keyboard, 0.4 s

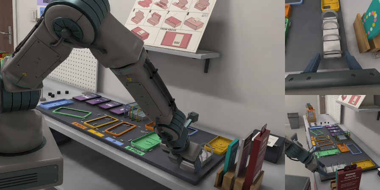R 182 415 758, 39 76 51, 79 0 -61, 66. Base. Camera 1223, 2 26 96, 100 -9 0

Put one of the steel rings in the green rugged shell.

> x15
